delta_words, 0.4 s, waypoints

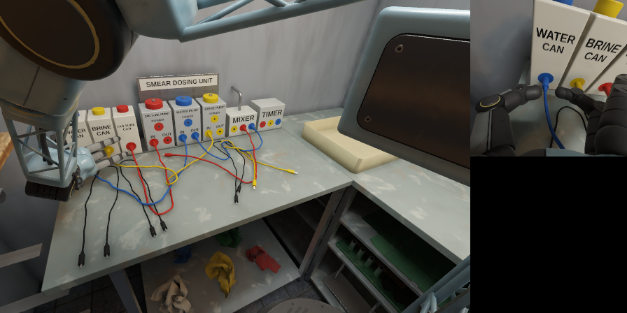R -503 472 636, -35 35 87, 89 -15 42, 22, tips 0 -24 158, 30 122 160, 0 22 160, -30 127 154. Camera 1332, 4 56 83, 100 -7 0

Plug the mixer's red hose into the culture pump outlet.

R right 143 up 36 away 13 tipaway 8 ccw 2 tipleft 4 close 1t500501500i500503497m500500500r500499502
